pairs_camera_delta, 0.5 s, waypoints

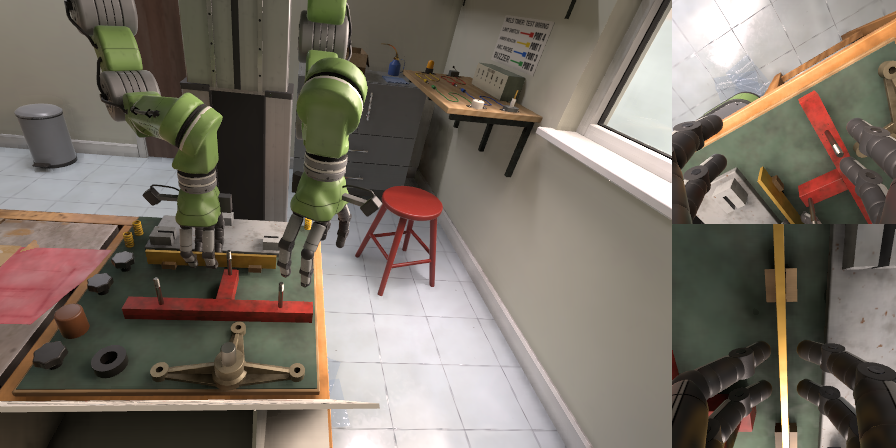R -248 60 669, -12 83 54, -7 -55 83, 20, tips 18 -18 146, 18 19 146, -18 19 146, -18 -19 146. L -35 50 581, -12 83 55, -46 45 -77, 100, tips 18 58 147, 18 -58 147, -18 -58 147, -18 58 147. Base. Camera 487, 12 -83 -55

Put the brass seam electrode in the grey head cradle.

R: position x=+0 y=+2 z=+0 grip=-19 thumb thumb_x=+0 thumb_y=+10 thumb_z=+0 index index_x=+0 index_y=-9 index_z=+0 middle middle_x=+0 middle_y=-9 middle_z=+0 ring ring_x=+0 ring_y=+9 ring_z=+0 | L: position x=+0 y=+0 z=+0 rotation rx=-0.1 ry=+0.0 rz=+0.0 grip=+1 thumb thumb_x=+0 thumb_y=+0 thumb_z=+0 index index_x=+0 index_y=-1 index_z=+0 middle middle_x=+0 middle_y=-1 middle_z=+0 ring ring_x=+0 ring_y=+1 ring_z=+0 | base forward=+0 left=+0 turn_left=+0.0
